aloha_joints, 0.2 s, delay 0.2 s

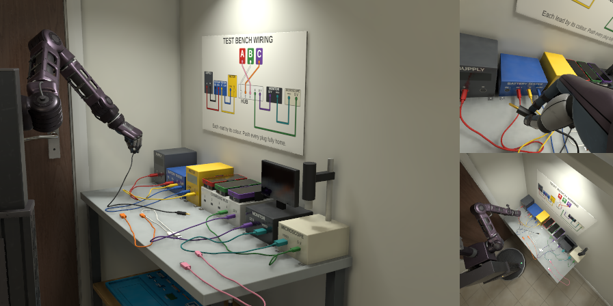R joints 131 -5 136 125 2 -3 -89, 371 -438 174, 30 -8 -95, -34 -94 -3, 1, tips 13 29 105, 15 47 107, 5 38 54, -8 36 48, -18 35 43. Torso joints 643. Base. Camera -1525 -299 523, 95 -25 -19, -25 -97 0
[2.285, -0.079, 2.371, 2.184, 0.035, -0.056, -1.561, 0.01, 0.013, 0.029, 0.105, 0.015, 0.047, 0.107, 0.005, 0.038, 0.054, -0.008, 0.036, 0.048, -0.018, 0.035, 0.043, 0.643, 0.000, 0.000, 0.000]

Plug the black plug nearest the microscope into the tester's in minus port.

[2.149, -0.115, 2.346, 2.015, 0.153, 0.230, -1.336, 0.00, 0.015, 0.045, 0.100, 0.016, 0.032, 0.101, 0.005, 0.037, 0.053, -0.009, 0.036, 0.047, -0.018, 0.035, 0.043, 0.643, 0.000, 0.000, 0.000]
